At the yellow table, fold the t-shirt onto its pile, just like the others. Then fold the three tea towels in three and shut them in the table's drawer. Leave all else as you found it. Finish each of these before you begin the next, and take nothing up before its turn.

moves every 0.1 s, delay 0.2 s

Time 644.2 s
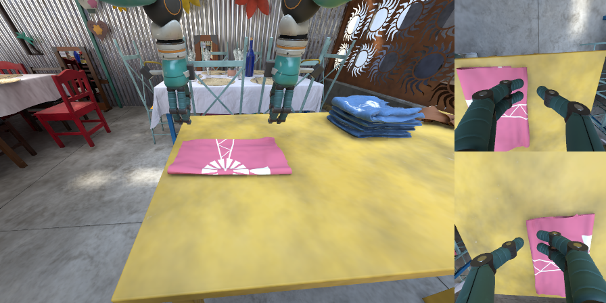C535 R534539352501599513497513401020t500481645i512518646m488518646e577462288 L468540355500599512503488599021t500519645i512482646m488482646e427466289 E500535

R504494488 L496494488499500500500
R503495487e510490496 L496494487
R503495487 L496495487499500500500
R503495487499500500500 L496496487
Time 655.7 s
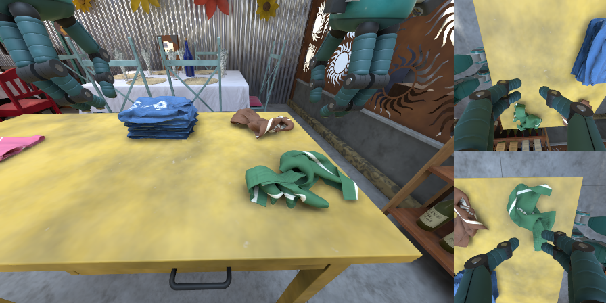C535 R540519312500600507512507401035t500473645i512526647m488526647e604443272 L450514311517598509498491600029t500523645i512478647m488478647e382445261 E500535

R512508496499483499500
R512509497499482499500
R511509497499482499500
R511509496498483499500
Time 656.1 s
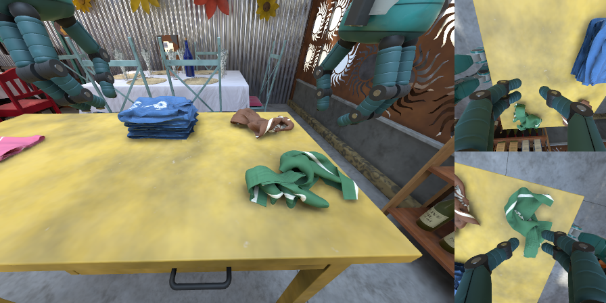C535 R545522311499600505537505407036t500473645i512526647m488526647e608445270 L450514311517598509498491600029t500523645i512478647m488478647e382445261 E500535

R511510496498482499500
R511511496499482500500
R510511496499483500500
R509511497499483499500e504502497
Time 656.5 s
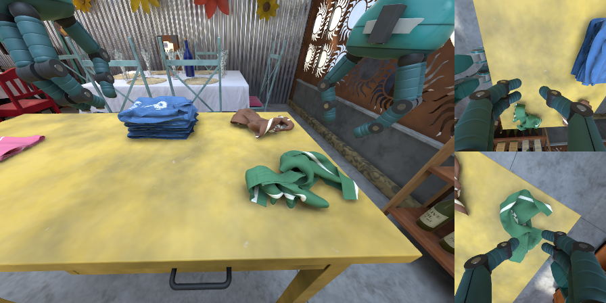C535 R550527309499600502561503420036t500473645i512526647m488526647e611448268 L450514311517598509498491600029t500523645i512478647m488478647e382445261 E500535

R509512497499482499500
R509511497499482499500
R509512496499483499500
R508513496500483499500
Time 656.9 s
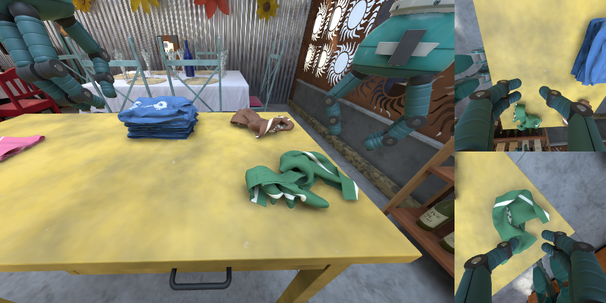C535 R554532307500600500579500439036t500473645i512526647m488526647e613450267 L450514311517598509498491600029t500523645i512478647m488478647e382445261 E500535

R508514496500482500500
R507515497500482500500
R507516497501483500500
R506516497501483500500
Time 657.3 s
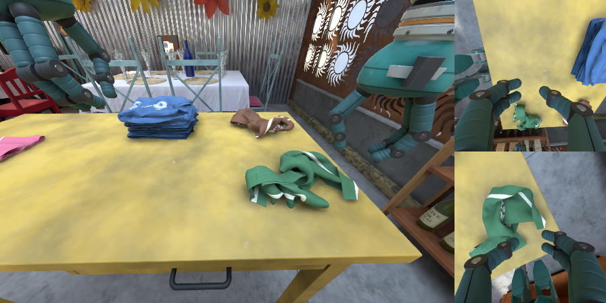C535 R558539305500600500594500465036t500473645i512526647m488526647e615453266 L450514311517598509498491600029t500523645i512478647m488478647e382445261 E500535

R506517496500482500500
R506517497500483500500
R505515497500485500500
R504512498500488500500e500502500
